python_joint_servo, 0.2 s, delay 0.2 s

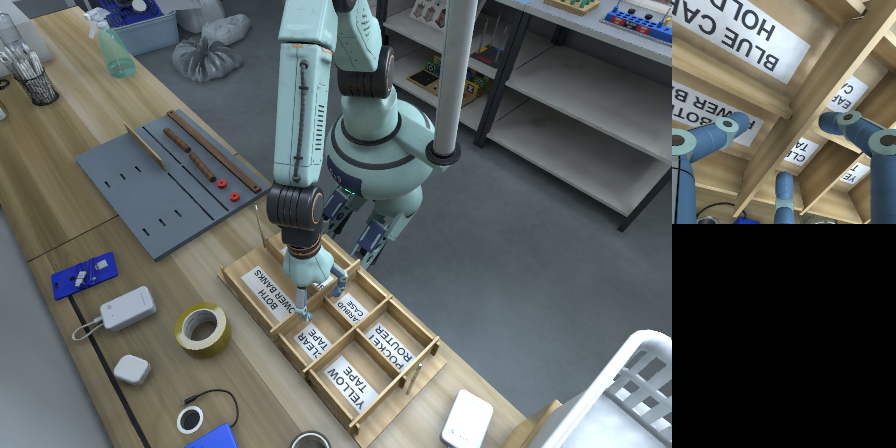R joints -33 25 108 1 33 -60, 375 291 85, 1 13 -99, -3 99 13, 71, tips 0 -43 147, 37 21 147, -38 22 147. Torso joints 199. Base. Camera 604 620 810, -41 -47 -78, -75 66 0
arm.servo_j([-0.577, 0.439, 1.885, 0.013, 0.583, -1.042])
arm.gripper.move(0.071)
arm.move_thumb(0.000, -0.043, 0.147)
arm.move_index(0.037, 0.021, 0.147)
arm.move_middle(-0.038, 0.022, 0.147)
torso.move(0.199)
base.move(0.000, 0.000, 0.000)

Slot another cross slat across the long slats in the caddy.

arm.servo_j([-0.582, 0.412, 1.877, 0.010, 0.618, -1.034])
arm.move_thumb(0.000, -0.044, 0.146)
arm.move_index(0.038, 0.022, 0.147)
